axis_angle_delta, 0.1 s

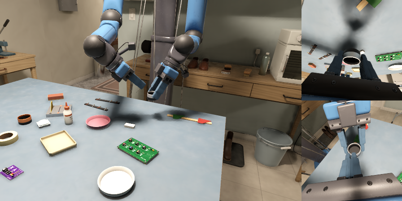R 431 114 151, -50 56 -66, 74 67 1, 3. L 401 159 113, 32 -38 -87, 76 65 0, 44. Base. Camera 1097 432 406, -85 -35 -40, -40 92 4

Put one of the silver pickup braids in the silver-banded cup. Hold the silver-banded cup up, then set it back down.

right position: -1.4 2.6 0.1; rotation: 0.41 0.48 -0.77 2.1; gripper: 0.6
left position: 0.0 0.0 0.0; rotation: -0.96 0.25 -0.09 0.2; gripper: 4.1
base: 0.0 0.0 0.0
